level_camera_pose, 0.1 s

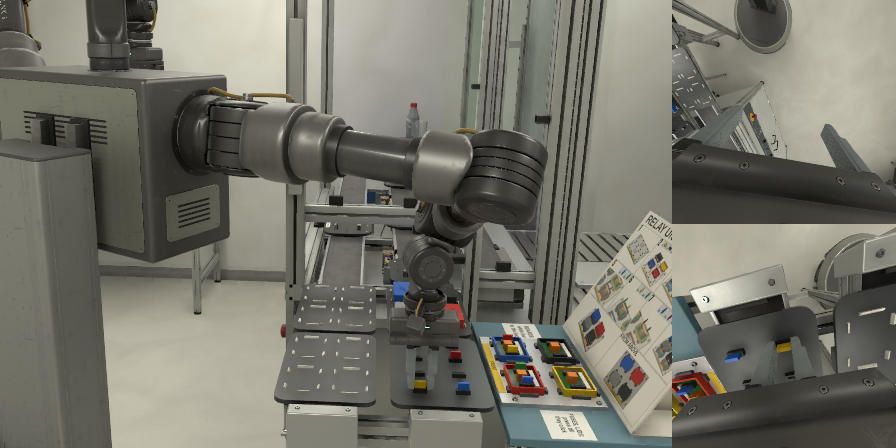R 152 559 1072, 0 100 0, -100 0 5, 21. L -433 161 1590, 0 100 0, -84 0 54, 110. Base. Camera 598, 1 26 97, 100 -2 0
R538640518500600500400500505021 L392540647500600500416500554110 B500500500

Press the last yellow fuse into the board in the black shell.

R538640518500600500400500505000
